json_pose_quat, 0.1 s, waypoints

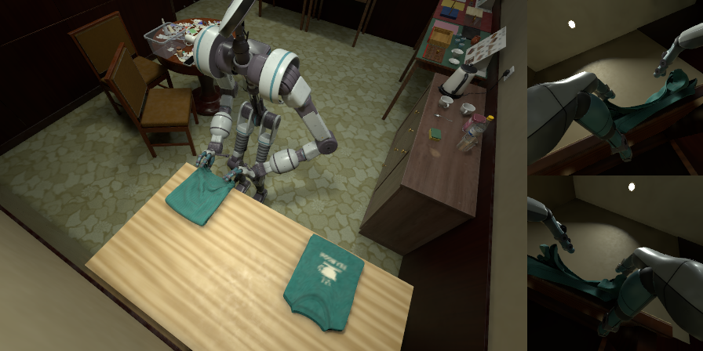R 408 -77 816, 94 28 -18, 17 5 98, 119, tips 22 -14 152, 30 129 154, 5 130 154. L 402 102 814, 95 -25 -17, -16 5 -99, 119, tips 21 14 151, 30 -124 155, 5 -130 155. Base. Camera 980 610 2012, -50 -25 -83, -50 86 5
{"right": {"position": [0.408, -0.077, 0.816], "rotation": [0.384, 0.461, 0.615, 0.511], "gripper": 0.119, "thumb": [0.022, -0.014, 0.152], "index": [0.030, 0.129, 0.154], "middle": [0.005, 0.130, 0.154]}, "left": {"position": [0.402, 0.102, 0.814], "rotation": [0.395, -0.466, 0.605, -0.510], "gripper": 0.119, "thumb": [0.021, 0.014, 0.151], "index": [0.030, -0.124, 0.155], "middle": [0.005, -0.130, 0.155]}, "base": [0.000, 0.000, 0.000]}

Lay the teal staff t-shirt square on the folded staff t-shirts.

{"right": {"position": [0.407, -0.077, 0.816], "rotation": [0.381, 0.463, 0.617, 0.510], "thumb": [0.022, -0.011, 0.153], "index": [0.030, 0.127, 0.155], "middle": [0.005, 0.127, 0.154]}, "left": {"position": [0.401, 0.103, 0.813], "rotation": [0.396, -0.470, 0.608, -0.502], "gripper": 0.117, "thumb": [0.021, 0.009, 0.153], "index": [0.030, -0.126, 0.155], "middle": [0.005, -0.129, 0.155]}}
